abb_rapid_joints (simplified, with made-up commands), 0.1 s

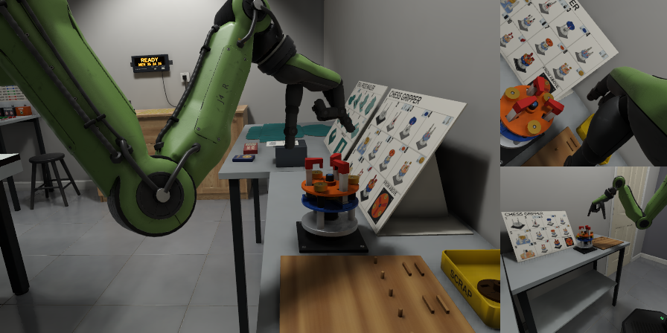R joints 16 18 130 -105 15, 494 -270 235, 8 -15 -99, 96 -27 12, 72, tips 16 -12 123, 15 106 124, 6 43 74, -10 40 66. Torso joints 765. Base. Camera 52 -676 352, 56 78 -27, 80 -59 -5
MoveAbsJ [16.2,18.1,129.7,-105.4,15.1], v10, fine, tool0;
g_MoveTo 71.6;
Set_thumb [15.6,-11.9,123.1];
Set_index [15.3,106.1,123.6];
Set_middle [6.0,43.3,74.1];
Set_ring [-9.9,40.0,65.8];
Set_torso [764.9];
Set_base [0.0,0.0,0.0];

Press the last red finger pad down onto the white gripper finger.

MoveAbsJ [12.4,21.1,136.1,-104.7,19.6], v300, fine, tool0;
Set_thumb [15.5,-12.1,123.4];
Set_index [15.1,106.5,123.7];
Set_middle [5.9,43.6,73.7];
Set_ring [-10.0,40.2,65.2];
